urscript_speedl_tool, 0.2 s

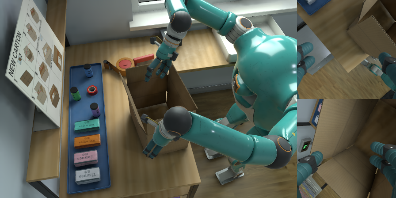R 8 760 660, -40 87 -28, 56 47 68, 73, tips 0 -46 145, 12 44 147, -12 44 147. L 16 765 390, -19 94 28, 52 -14 84, 100, tips 0 59 146, 12 -58 147, -12 -58 147. Base. Camera 1144, -2 81 58, 100 2 0

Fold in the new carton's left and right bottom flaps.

speedl(in_tool([0.044, -0.001, 0.006, 0.54, -0.19, 0.40]), a=5) # right
rq_move(102) # right
set_thumb([0.000, 0.000, 0.000]) # right
set_index([0.000, 0.000, 0.000]) # right
set_middle([0.000, 0.000, 0.000]) # right
speedl(in_tool([0.015, 0.038, 0.009, 0.00, 0.12, -0.06]), a=5) # left
rq_move(0) # left
set_thumb([0.000, 0.026, -0.002]) # left
set_index([0.000, -0.015, 0.001]) # left
set_middle([0.000, -0.016, 0.001]) # left
set_base([0.000, 0.000, 0.00])
